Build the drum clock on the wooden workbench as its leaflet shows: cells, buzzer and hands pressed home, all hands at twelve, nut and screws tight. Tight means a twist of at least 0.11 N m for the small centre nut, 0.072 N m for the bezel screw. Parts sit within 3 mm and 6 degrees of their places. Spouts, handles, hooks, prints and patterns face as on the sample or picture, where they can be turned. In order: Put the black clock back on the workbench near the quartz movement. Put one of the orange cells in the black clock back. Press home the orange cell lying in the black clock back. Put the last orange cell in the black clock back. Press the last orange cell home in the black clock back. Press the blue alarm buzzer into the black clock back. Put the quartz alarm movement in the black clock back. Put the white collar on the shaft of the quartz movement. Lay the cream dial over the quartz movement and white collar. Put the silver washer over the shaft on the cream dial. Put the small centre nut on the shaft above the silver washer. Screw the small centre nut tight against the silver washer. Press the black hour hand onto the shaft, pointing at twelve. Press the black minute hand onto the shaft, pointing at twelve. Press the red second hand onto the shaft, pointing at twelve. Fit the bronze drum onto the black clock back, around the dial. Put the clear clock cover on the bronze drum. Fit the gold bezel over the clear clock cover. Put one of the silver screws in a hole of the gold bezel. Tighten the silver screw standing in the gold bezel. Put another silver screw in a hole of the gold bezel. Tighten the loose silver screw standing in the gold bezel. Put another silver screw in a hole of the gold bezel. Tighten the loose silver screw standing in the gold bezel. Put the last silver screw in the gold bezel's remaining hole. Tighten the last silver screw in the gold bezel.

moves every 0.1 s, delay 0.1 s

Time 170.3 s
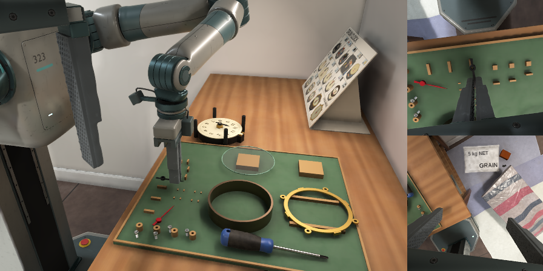C530 R459545302500600500427500432128e387517279 L480622408500600500520500598005e515532483

hold
hold
L499502501
L499505501500499500500
L499507501
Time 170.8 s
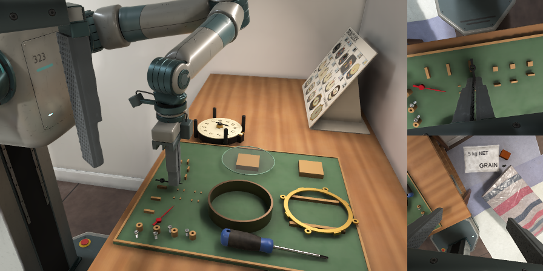C530 R459545302500600500427500432128e387517279 L480623408500600500521500598005e515533483

L500507501
hold
hold
L499500501
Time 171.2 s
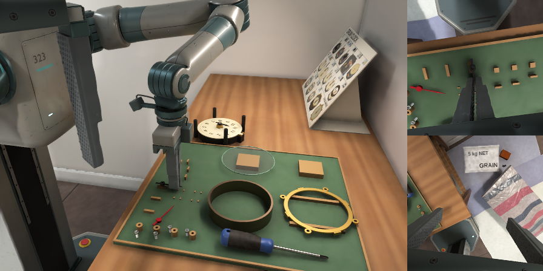C530 R459545302500600500427500432128e387517279 L480625408500600500521500598005e515535483

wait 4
L499500500
hold
hold
L499500501
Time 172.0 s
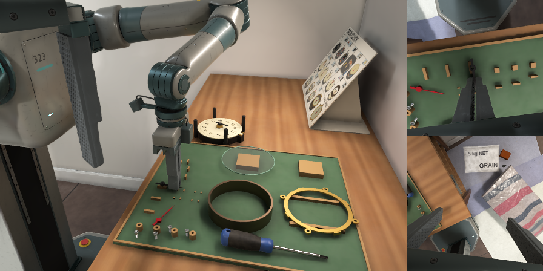C530 R459545302500600500427500432128e387517279 L480626408500600500521500598005e515535482

hold
hold
L499500501500500499525
hold
hold
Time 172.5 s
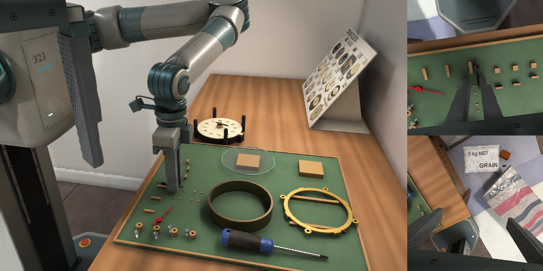C530 R459545302500600500427500432128e387517279 L480626408500600500521500598030e515535482

hold
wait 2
L499497501
L499493501
L497486502
